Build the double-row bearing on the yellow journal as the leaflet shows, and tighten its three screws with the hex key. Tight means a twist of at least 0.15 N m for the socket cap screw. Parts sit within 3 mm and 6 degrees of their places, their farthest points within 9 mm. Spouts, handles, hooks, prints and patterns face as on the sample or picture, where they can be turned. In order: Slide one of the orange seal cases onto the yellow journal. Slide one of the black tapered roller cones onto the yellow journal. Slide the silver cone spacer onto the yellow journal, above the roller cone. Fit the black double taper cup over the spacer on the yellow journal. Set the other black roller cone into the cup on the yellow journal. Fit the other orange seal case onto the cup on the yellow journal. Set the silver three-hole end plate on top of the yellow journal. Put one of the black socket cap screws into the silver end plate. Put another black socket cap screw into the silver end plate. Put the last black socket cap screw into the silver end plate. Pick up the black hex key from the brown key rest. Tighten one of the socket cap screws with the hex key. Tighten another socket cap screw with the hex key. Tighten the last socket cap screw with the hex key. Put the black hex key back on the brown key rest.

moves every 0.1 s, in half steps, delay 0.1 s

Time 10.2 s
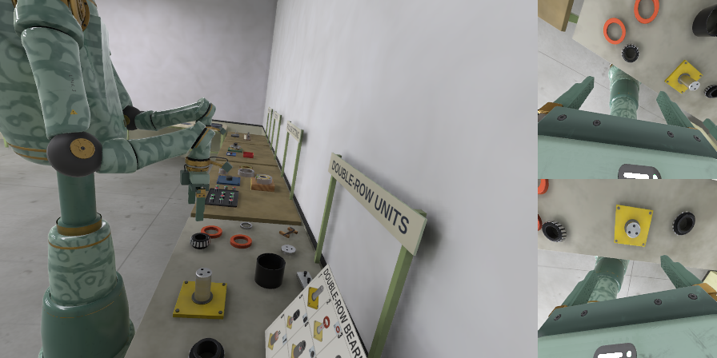C517 R458587441500600500542500409110e412537385 L444574519500600501543500410110e373536522

hold
L500498502
L502496508502502498500
L506492520504506496500
L509486534504512494500e501496540
L511480548506516492500e501492560
L513474560510522490500e501488572
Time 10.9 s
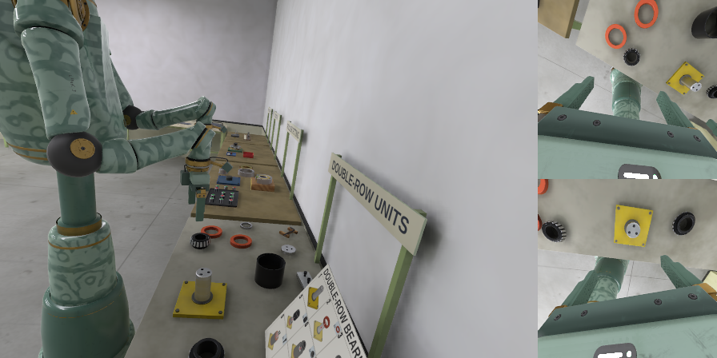C517 R458587440500600500542500409110e412537385 L445572524504600503537502407110e373535530

L513466570510526490500e499480580
L509460578512530492500e496472592
L505456586514532492500e492464602
L496452594516534494500e486454610
R498498500 L486448600516536498500e478442614
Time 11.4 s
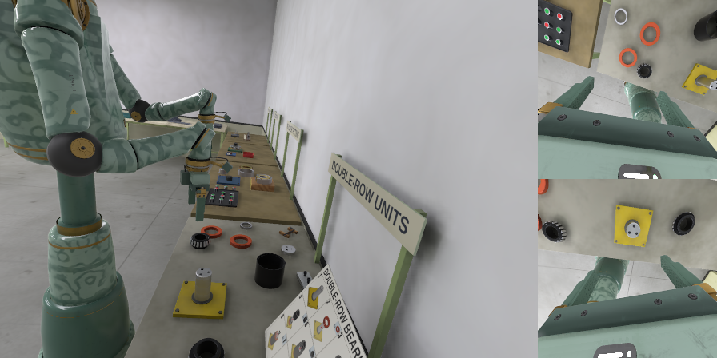C517 R458587441500600500542500409110e412537385 L448562545513598513513511401110e371527554

L474444604516536502500e470430614
L460442603514536506500e460420611
L446442603514534510500e450410605
L432442601512530512500e438404595
L418444597508526514500e429400583
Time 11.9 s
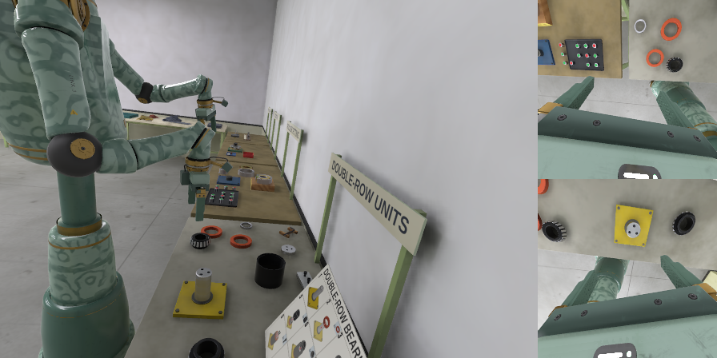C517 R458587441500600500542500409110e412537385 L438548572515597522480524405110e360506582

L407446588504522516500e419400569
L397448580500518518500e413404553
L391450568496512518500e407408538
L389454554492508516500e404416524
L389460540488506512500e406428510
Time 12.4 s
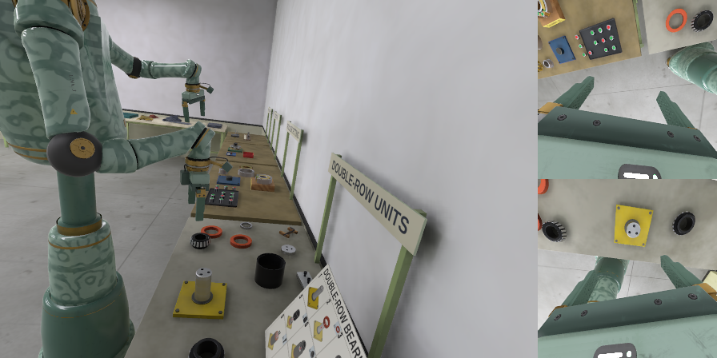C517 R458587441500600500542500409110e412537385 L413534594505598521462521410110e336481596

L396464526486504510500e406436500
L404470514486500508500e414448493
L414476507484498504500
L426480501484498502500
L438484495486498502500
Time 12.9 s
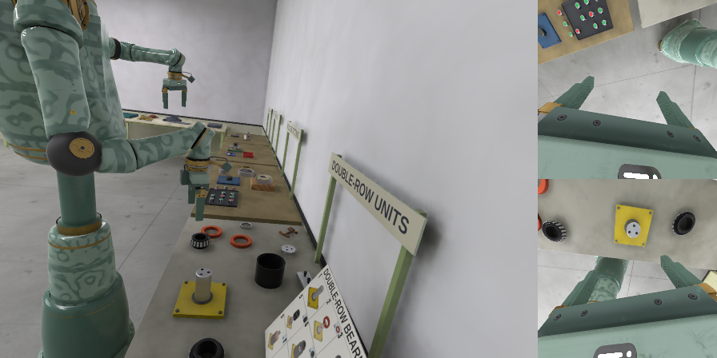C517 R458587441500600500542500409110e412537385 L387526599500600508459507409110e313468593

L452488493490498500500
L466492493492498500500
L480494496494498500500
L490498498
hold
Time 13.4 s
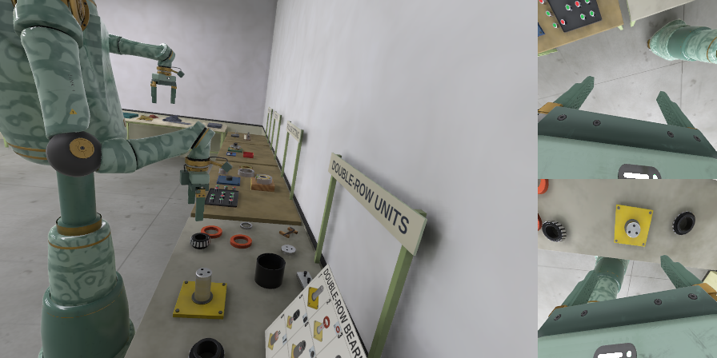C517 R458587441500600500542500409110e412537385 L377524598500600500461500408110e305464590

hold
R500498500 L500498500
R500498504
R504494516502500498500
R507488538506498498500e516500516
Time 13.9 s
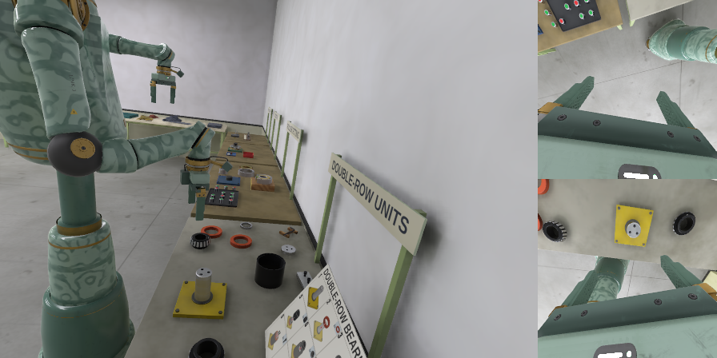C517 R458586442500600501542501409110e412537386 L377524598500600500461500408110e305464590

R511480568512498496500e530498528
R512470594516498494500e539496541
R514456616520496494500e547492553
R514444634522494492500e557484565
R510430648522492490500e565476573
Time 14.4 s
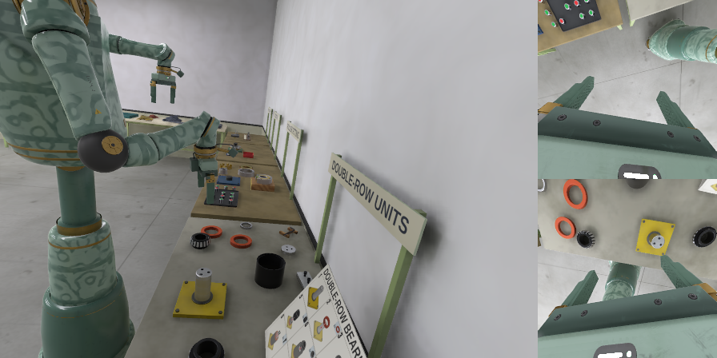C517 R462577468505599515546511412110e423535397 L377524598500600500461500408110e305464590

R503418656522490488500e571466581
R495406660524488486500e573454585
R489400656522486484500e573442587
R482396646520486482500e569428587
R476398634516486482500e563416585
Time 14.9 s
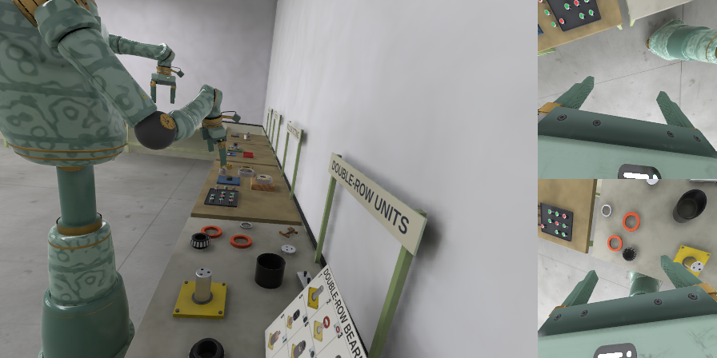C517 R461556504514594532556519419110e439526415 L377524598500600500461500408110e305464590

R472402620514486480500e557406583
R472410602510488478500e547402575
R477418586508490476500e539398567
R483428570506492476500e529400558
R489438556504494476500e519404550
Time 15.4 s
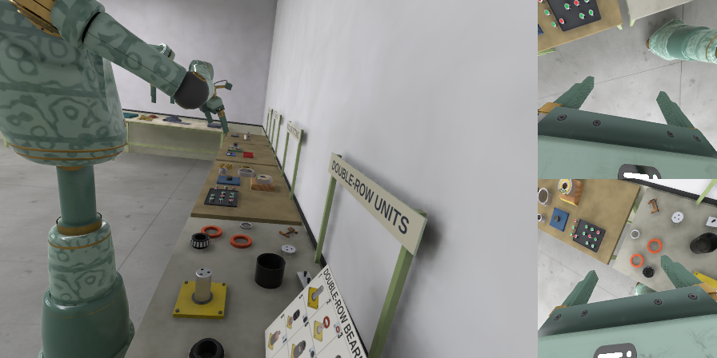C517 R455531533530585543568513428110e454496440 L377524598500600500461500408110e305464590

R495446544504496476500e511412540 L500498498
R499456532502496480500e505422532
R504464524502498482500e502434526
R506472516502500486500e500448518
R506480510502500490500e498466514
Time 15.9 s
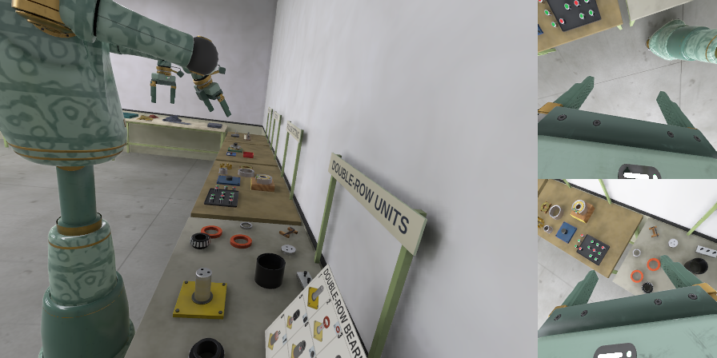C517 R455521542544578545571501429110e455477448 L377524598500600500461500408110e305464590

R504488504e500478506
R500496500500500498500e500492502
R500498500
hold
hold
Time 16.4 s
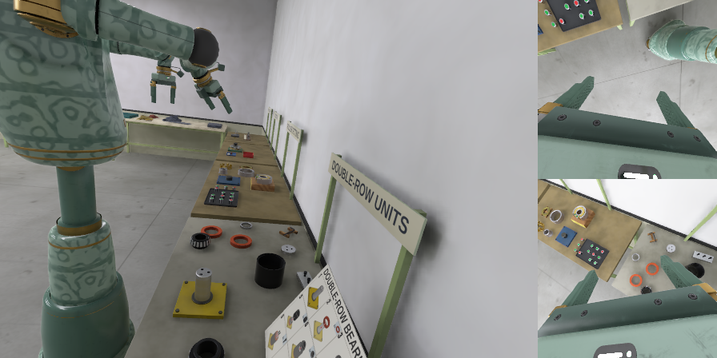C517 R456519543546577545571500429110e455474449 L377524598500600500461500408110e305464590

hold
R500502498 L500504498
R500510498e500518498 L500510498e500506500
R500518498e500532498 L500518498e500514500
R500524498e500538500 L500524500e498522500
R500528500e500540500 L500528500e498528500
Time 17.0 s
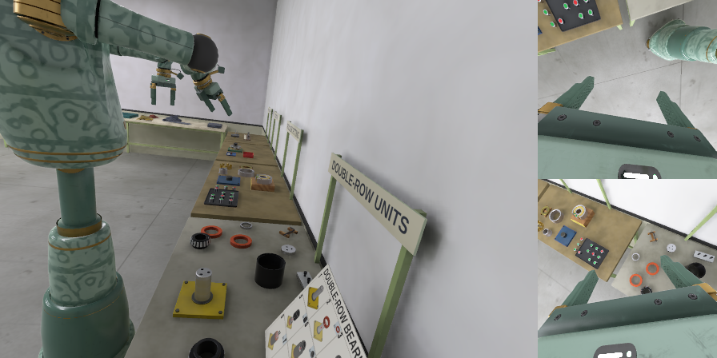C517 R456522543545577546571500429110e455478449 L377527598500600500461500408110e306466590

R500534500e500546500 L500534500e498534500
R498540500e498552500 L498540498e498540500
R498548498e498556500 L498548498e498540500
R500552498e498556500 L500552500e500538500
R500550498e498554500 L500550500e500540500
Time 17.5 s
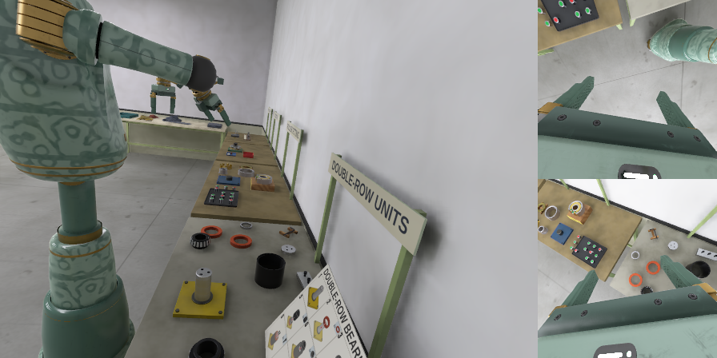C517 R456535543546577545571500429110e454493449 L377539598500600500461500408110e306477591

R500542500e500550500 L500542500e500540500
R500542500e500550500 L500540498e498542500
R500546500e500552500 L498546498e500544500
R500546498e500552500 L500544500e500544500
R500546498e498554500 L500546500e500544500
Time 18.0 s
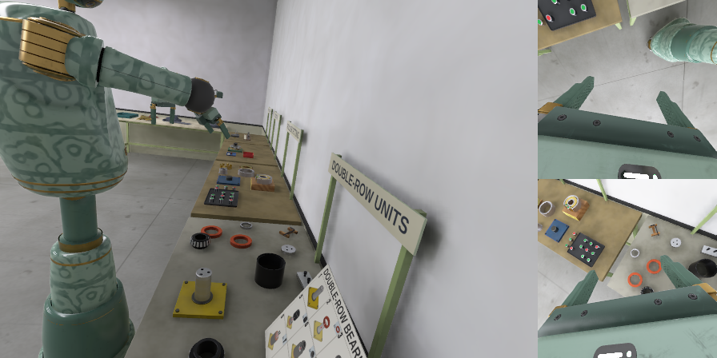C517 R456547543545577546571500429110e454507449 L377551598500600500461500408110e306488591

R500540498e500546500 L500540498e500540500
R500540500e500546500 L500540498e500538500
R498542500e500550502 L498544498e500540500
R498542500e500550502 L500542500e500544500
R500544500e500550500 L500544500e500544500
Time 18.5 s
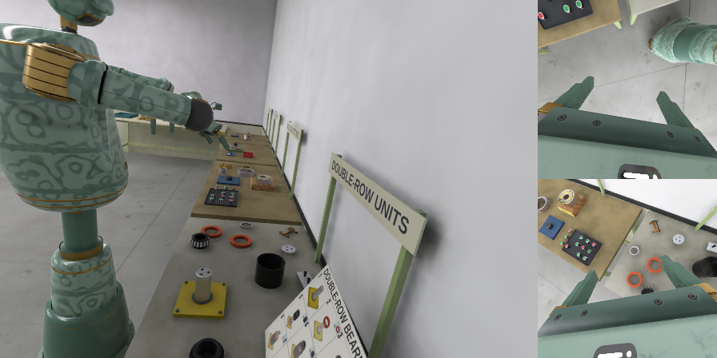C517 R456558543545577546571500429110e454520449 L377563598500600500461500408110e306499590

R500542498e500548500 L500542500e500540500
R500542498e500546500 L500540498e500538500
R500540498e500546500 L500540498e500538500
R500538500e500542502 L500536500e500536500
R500536500e502542502 L500536500e500534500
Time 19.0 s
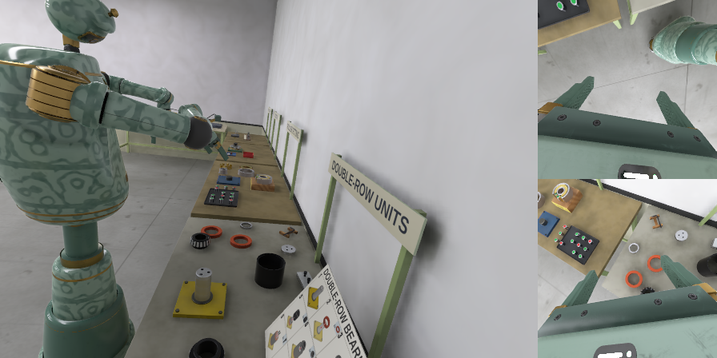C517 R456569543545577545571500429110e454532449 L377574598500600500461500408110e306509591

R500538500e502546502 L500540500e500536500
R500544498e502550500 L498544498e500540500
R498544498e502548500 L500542498e500538500
R500540498e502548502 L500540500e500536500
R500542500e502550502 L500544500e502538500
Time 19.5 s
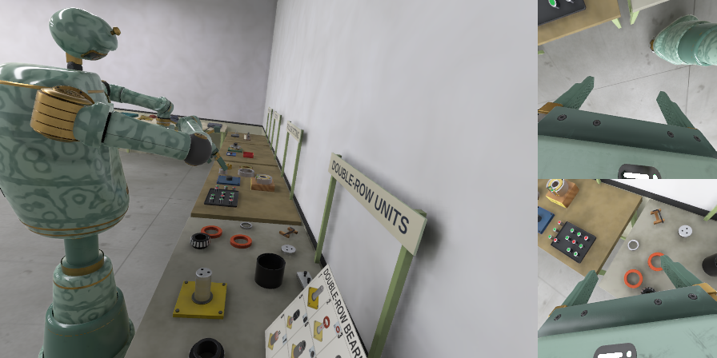C517 R456580543546577546571500429110e455545449 L377585598500600500461500408110e306519591

R500546500e502552502 L500546500e502540500
R500544500e502550502 L500542498e500540500
R500542500e502550502 L500540498e500536500
R498540498e502548502 L498540498e502534500
R498540498e502548502 L498542498e502532500
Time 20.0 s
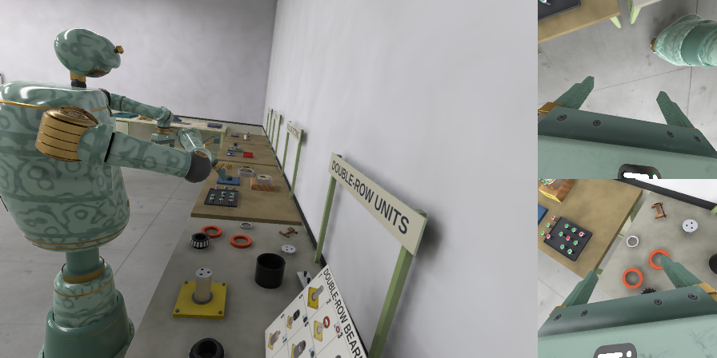C517 R456592543545577546571500429110e455558450 L377596598500600500461500408110e306529591

R500538500e504544502 L500538500e502530500
R500538500e504546504 L500538500e502530500
R500540500e504550502 L500540500e502532500
R500540498e504550502 L500540498e502532500
R500540498e504548502 L500540498e504530500
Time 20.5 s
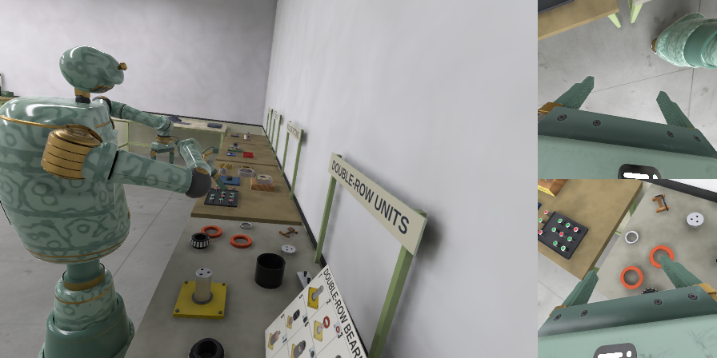C517 R456602543545577546571500429110e456570450 L377607598500600500461500408110e307537590

R500540498e504548504 L500538498e504528500
R500540500e504548504 L500538500e504526498
R500540500e504550504 L498540500e504526498
R500540500e504552504 L498542500e504524498
R498538498e504552506 L500538498e506524498
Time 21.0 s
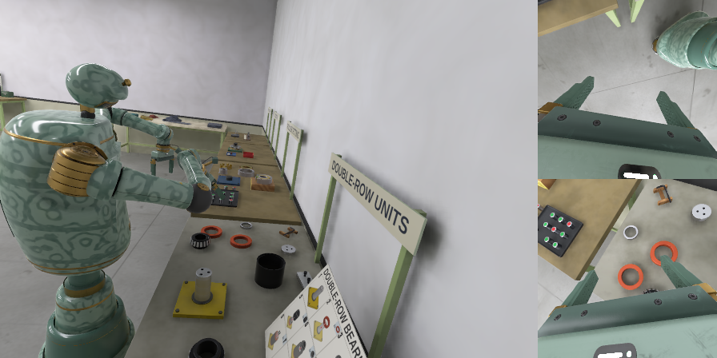C517 R456613543546576546571500429110e457583451 L377618598500600500461500408110e308544590

R498532500e506548506 L500532498e504520496
R500524500e504542506 L500524498e504514496
R500516500e502532504 L500518500e504506496
R498510498e498522502 L498512500e504498498
Re498514502 Le504494498
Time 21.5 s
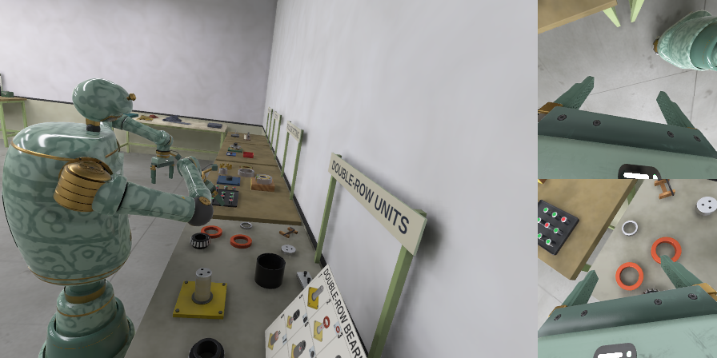C517 R456619543545577546571500429110e458593452 L377624598500600500461500408110e309547589

hold
L500500498
hold
hold
R500518502
R500538506
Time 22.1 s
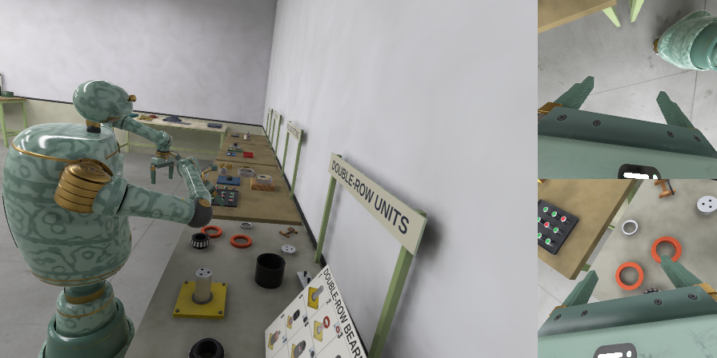C517 R456619543546576546571500429110e458595452 L377624598500600500461500408110e309546589

R500564512
R500580516
R500588516
R500586514
R500570512
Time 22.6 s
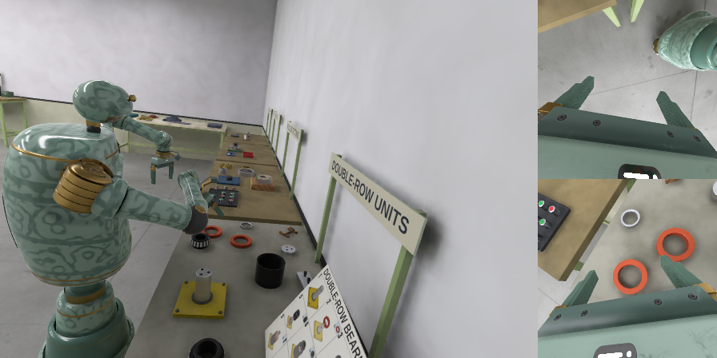C517 R456638546546577545571500429110e453603453 L377624598500600500461500408110e309546589

R500550508500500500500e488510504
R498526504
hold
hold
hold
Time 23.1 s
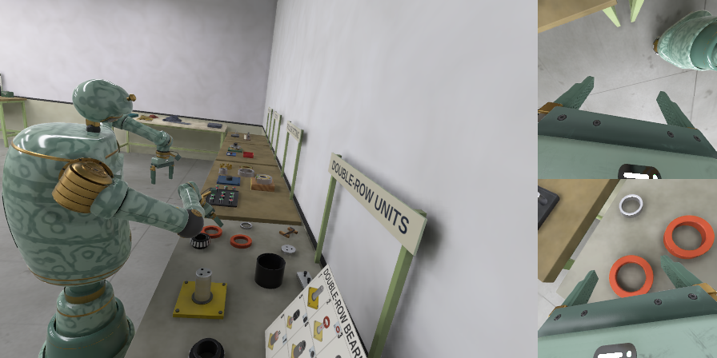C517 R456647548546577545571500429110e451604453 L377624598500600500461500408110e309546589

hold
hold
R498514498
R496528498
R494538496
R494542496
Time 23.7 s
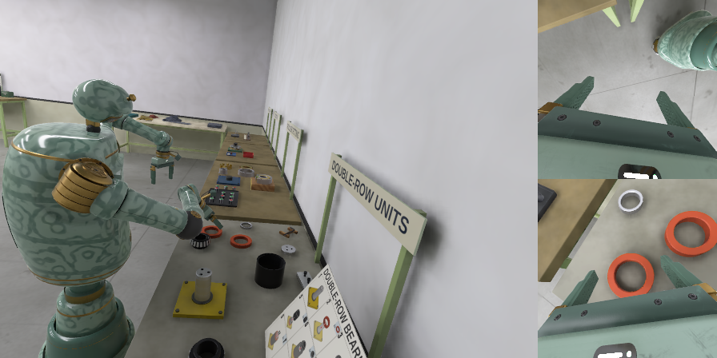C517 R455652548545577545571500429110e450607453 L377624598500600500461500408110e309546589

R496540498
R496534498
R498530498
R500526498
R500516500
